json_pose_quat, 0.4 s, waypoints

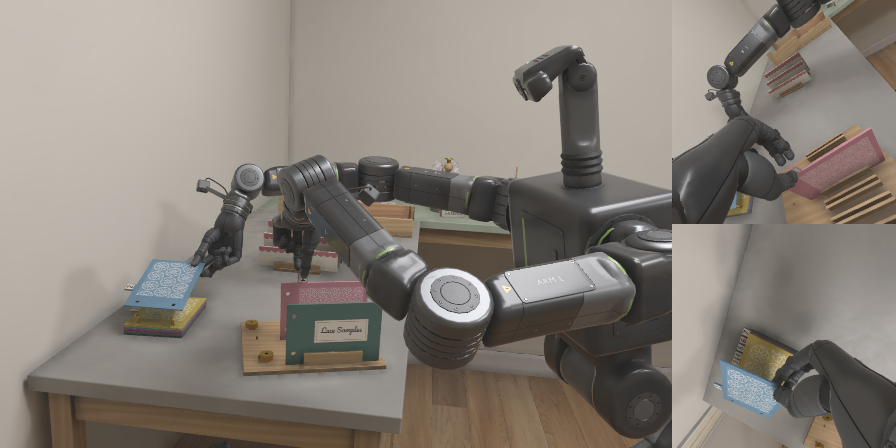R 729 -273 95, 49 83 -26, -4 -28 -96, 0, tips 15 42 124, 25 53 125, 6 54 125, -11 43 56, -22 42 51. L 527 -87 148, 1 -16 -99, -3 99 -16, 12, tips 15 -33 125, 23 -61 125, 7 -61 125, -10 -40 66, -21 -39 60. Base. Camera 633 942 477, -15 -96 -23, -99 15 4
{"right": {"position": [0.729, -0.273, 0.095], "rotation": [0.577, -0.776, 0.169, -0.191], "gripper": 0.000, "thumb": [0.015, 0.042, 0.124], "index": [0.025, 0.053, 0.125], "middle": [0.006, 0.054, 0.125], "ring": [-0.011, 0.043, 0.056], "little": [-0.022, 0.042, 0.051]}, "left": {"position": [0.527, -0.087, 0.148], "rotation": [0.003, -0.015, 0.996, -0.082], "gripper": 0.012, "thumb": [0.015, -0.033, 0.125], "index": [0.023, -0.061, 0.125], "middle": [0.007, -0.061, 0.125], "ring": [-0.010, -0.040, 0.066], "little": [-0.021, -0.039, 0.060]}, "base": [0.000, 0.000, 0.000]}

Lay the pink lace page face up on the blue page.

{"right": {"position": [0.729, -0.273, 0.093], "rotation": [0.577, -0.776, 0.169, -0.193], "gripper": 0.001, "thumb": [0.022, 0.084, 0.097], "index": [0.018, 0.032, 0.113], "middle": [0.004, 0.033, 0.112], "little": [-0.021, 0.041, 0.051]}, "left": {"position": [0.528, -0.087, 0.148], "rotation": [0.002, -0.018, 0.996, -0.083], "gripper": 0.013, "ring": [-0.010, -0.041, 0.065]}}
